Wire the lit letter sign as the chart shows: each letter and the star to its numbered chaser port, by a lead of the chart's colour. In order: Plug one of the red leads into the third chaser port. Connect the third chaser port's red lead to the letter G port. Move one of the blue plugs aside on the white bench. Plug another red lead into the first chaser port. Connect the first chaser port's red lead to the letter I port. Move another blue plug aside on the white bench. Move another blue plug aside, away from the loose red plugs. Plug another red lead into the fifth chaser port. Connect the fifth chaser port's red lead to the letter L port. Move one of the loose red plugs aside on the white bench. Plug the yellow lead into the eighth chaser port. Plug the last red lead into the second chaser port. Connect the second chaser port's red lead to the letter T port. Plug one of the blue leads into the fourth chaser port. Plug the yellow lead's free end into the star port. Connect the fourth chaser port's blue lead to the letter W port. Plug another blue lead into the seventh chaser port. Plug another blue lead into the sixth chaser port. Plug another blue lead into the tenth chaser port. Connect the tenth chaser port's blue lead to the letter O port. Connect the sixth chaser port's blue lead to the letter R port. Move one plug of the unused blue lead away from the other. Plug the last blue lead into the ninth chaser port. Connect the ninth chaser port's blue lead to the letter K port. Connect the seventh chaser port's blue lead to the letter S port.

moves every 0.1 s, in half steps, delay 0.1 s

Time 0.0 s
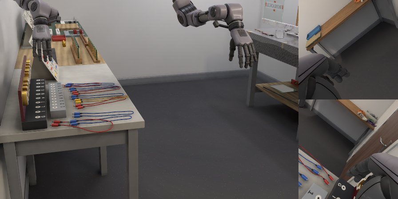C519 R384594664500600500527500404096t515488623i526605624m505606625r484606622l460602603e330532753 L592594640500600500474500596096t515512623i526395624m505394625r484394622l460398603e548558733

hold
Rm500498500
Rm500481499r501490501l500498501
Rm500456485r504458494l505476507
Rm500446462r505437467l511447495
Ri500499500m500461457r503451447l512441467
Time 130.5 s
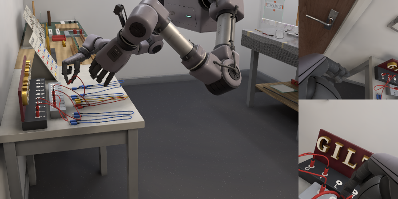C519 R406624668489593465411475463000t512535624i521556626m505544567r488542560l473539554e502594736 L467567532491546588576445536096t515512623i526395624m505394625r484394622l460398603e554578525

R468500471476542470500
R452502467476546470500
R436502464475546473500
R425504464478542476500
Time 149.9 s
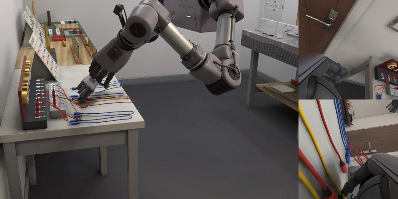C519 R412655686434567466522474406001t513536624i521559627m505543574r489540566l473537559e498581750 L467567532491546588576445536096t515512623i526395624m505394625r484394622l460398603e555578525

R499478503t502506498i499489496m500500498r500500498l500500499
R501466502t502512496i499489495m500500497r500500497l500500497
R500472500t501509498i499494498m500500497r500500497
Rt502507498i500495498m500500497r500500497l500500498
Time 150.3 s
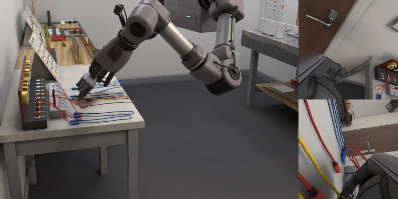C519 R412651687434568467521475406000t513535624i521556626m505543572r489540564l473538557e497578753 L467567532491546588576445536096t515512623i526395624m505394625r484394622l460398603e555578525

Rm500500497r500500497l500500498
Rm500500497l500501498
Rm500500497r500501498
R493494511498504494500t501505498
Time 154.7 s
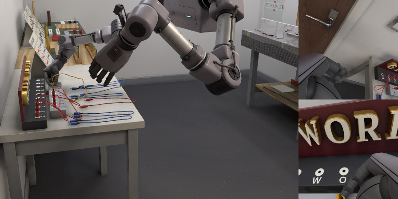C519 R373644716522575437403523494000t512535624i521556626m505544565r488542558l472540552e462575732 L467567532491546588576445536096t515512623i526395624m505394625r484394622l460398603e555578525

Rt503514495i499489496m500501499r500501499
Rt503515495i499487495m500501499r500501499
Rt503516494i499485494l500501499
Rt502513496i499488496
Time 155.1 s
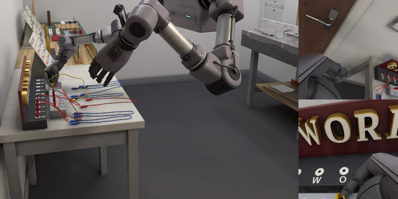C519 R373644716522575437403523494000t512536624i521556626m505545563r488543556l472540551e462576732 L467567532491546588576445536096t515512623i526395624m505394625r484394622l460398603e555578525

R504506499t501504499i500496499l500499500
R502502499t501499500i500501500l500499501
R502496499
R500488500t501499500i500501500
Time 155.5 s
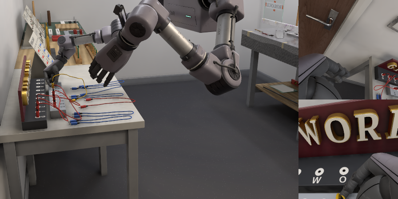C519 R373644716522575437403523494002t512535624i521557627m505545563r488543556l472539551e462575732 L467567532491546588576445536096t515512623i526395624m505394625r484394622l460398603e555578525

R501478497496500500500
R500472496494500500500t500497500i500502499
R501482497t500497500
Ri500503500m500499501r500499501
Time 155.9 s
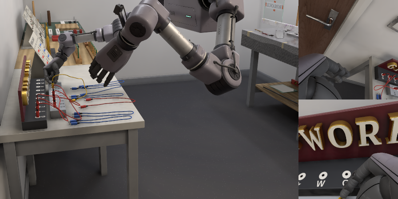C519 R373639715522573436403523493005t512532624i521559626m505545563r488543556l472539552e463575734 L467567532491546588576445536096t515512623i526395624m505394625r484394622l460398603e555578525

Rt501500500m500499505r500498504l500499504
Rt502501500i500501500m500500506r500499505l500498505
Rt502501500m500500506r500499505l500499505
Rm500500505r500499505l500499504
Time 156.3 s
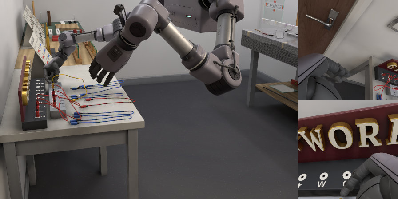C519 R373639715522573435403523493006t514532624i522561626m505544568r488542560l473538556e463575735 L467567532491546588576445536096t515512623i526395624m505394625r484394622l460398603e555578525

Ri500498499m500499505r500499505l500500503
R500498500t501504501i500494500
R503496501498500501500t501504500
Ri500498500
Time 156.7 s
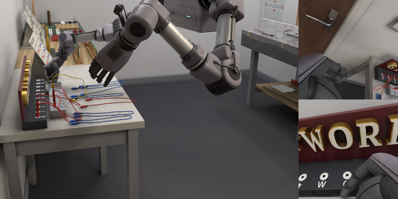C519 R374639715522573435403523493002t515534625i521558626m505543574r489540566l473538559e463575735 L467567532491546588576445536096t515512623i526395624m505394625r484394622l460398603e555578525

Rt501507498i500494498m500500499r500500499
R500506500t500502500i500499500m500500501r500499500
R502512499t500499500
R506518498t500504499i499495498m500500499r500500499l500500499
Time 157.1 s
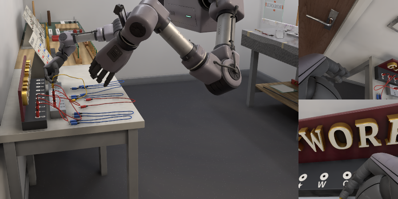C519 R374639715522573435403523493000t515537624i521555625m505543574r489540566l473538559e464574735 L467567532491546588576445536096t515512623i526395624m505394625r484394622l460398603e555578525

R508520497t501510497i499489496m500500497r500500497l500500497
R510520498t501509498i499492497
R512524498t501508498i500494498m500500497r500500497l500500498
R514528497i500496498m500500497r500500497l500500498
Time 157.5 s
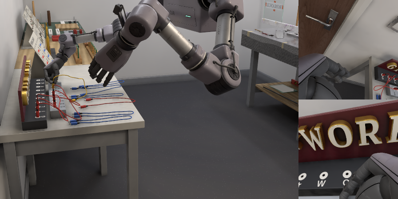C519 R374640715521573434403522493000t515534625i521553625m505543572r489540563l473538557e464575735 L467567532491546588576445536096t515512623i526395624m505394625r484394622l460398603e555578525

R514530497t500507498m500500497r500500497l500500498
R511526496i500495499m500500497r500501498l500501498
Rt499511497i499491497m500500497
Rt502511497i499487495m500500497r500501498l500501498
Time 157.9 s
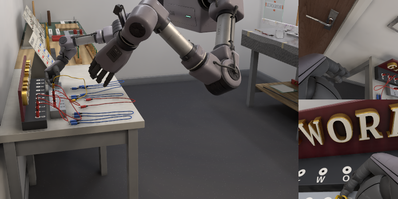C519 R375644714521572434403522493000t515536624i521558626m505544568r489540560l473538554e463576733 L467567531491546588576445536096t515512623i526395624m505394625r484394622l460398603e555578525

Rt502507498i499489496m500500497r500501498l500501498
Rt502505499i499490497m500501498r500501498
Ri499491497
Rt501502499i500495498
R502500499500500500500t499500500i500500499m500499501r500499501
R498494501l500500501
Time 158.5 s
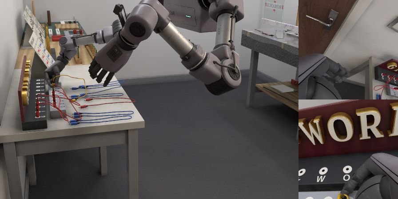C519 R375644714521573435403522493000t515536624i521558626m505544564r488542557l472540552e463576733 L467567532491546588576445536096t515512623i526395624m505394625r484394622l460398603e555578525

R497484503t500499500i500501500
R493478505
R493476505502498499500t501498500i500501500
R494482502t500497500i500503500
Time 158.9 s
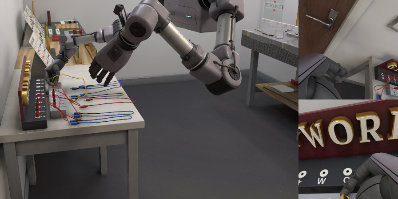C519 R374642714521573435403522493001t515535624i522559626m505543565r488541558l472540553e464575734 L467567532491546588576445536096t515512623i526395624m505394625r484394622l460398603e555578525

R496490501
Rt500499500i500501500m500500504r500500504l500499503
Rm500500506r500499506l500499504
Rt500501500i500498500m500500508r500499507l500498506
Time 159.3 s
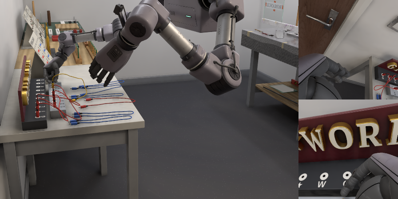C519 R373639715522573435403523492005t515532624i522562626m505543566r488541559l473539554e463574735 L467567532491546588576445536096t515512623i526395624m505394625r484394622l460398603e555578525

R501500502t500504500i499495500
R501500504500502500500t500505499i499494498l500499502
Rt502516495i499483493m500500498r500501498l500500498
R503500501t500502500i500499500m500501500r500501500l500501500
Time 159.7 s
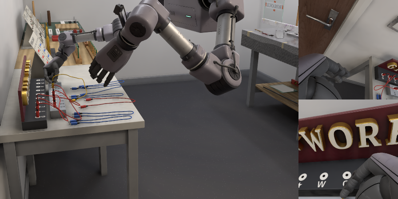C519 R374639715522573435403523493000t515536624i521557626m505543574r489540566l473537560e463574735 L467567532491546588576445536096t515512623i526395624m505394625r484394622l460398603e555578525

R502502499t501506498i500494498m500500499r500500499l500500499
R501508497t502517494i499483493m500500498r500500498l500500498
R504516494t503523490i498477488m500500497r500500497
R509520495t503519492i499481491m500500497r500500497l500500498
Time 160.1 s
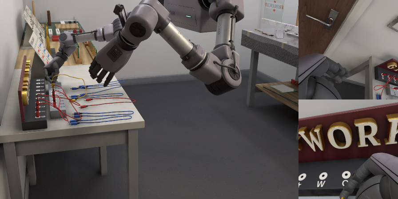C519 R374639715521573435403522493000t515539624i521553624m505543572r489540564l473538558e464574735 L467567532491546588576445536096t515512623i526395624m505394625r484394622l460398603e555578525

R511524496t503517493i499485493m500500497r500500497l500500498
R511528496t503515494i499487494m500500497r500500497l500500498
R511526496t503514495i499489495m500500497r500500497l500500498
R515528499t502513496i499490496m500500497r500501497l500501498
